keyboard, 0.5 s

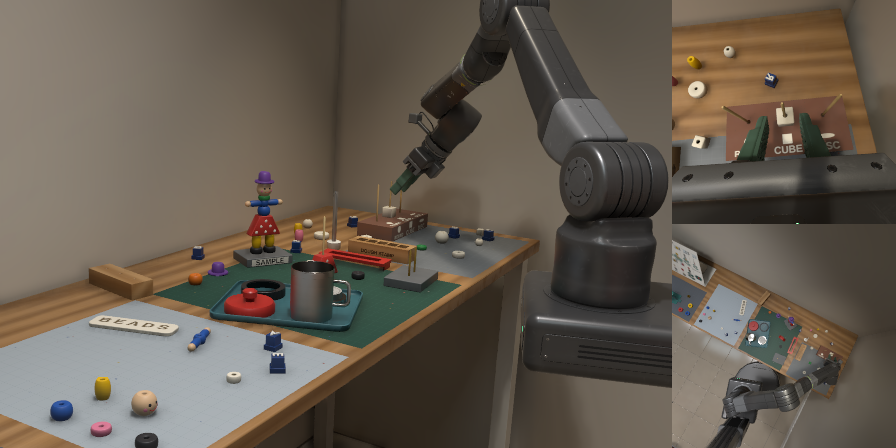R 168 348 1894, -54 77 34, 52 -1 85, 35. Base. Camera 458, 1 23 97, 100 -4 0

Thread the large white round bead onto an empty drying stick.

> d72 r36 s64 k3 e6 l4 z11
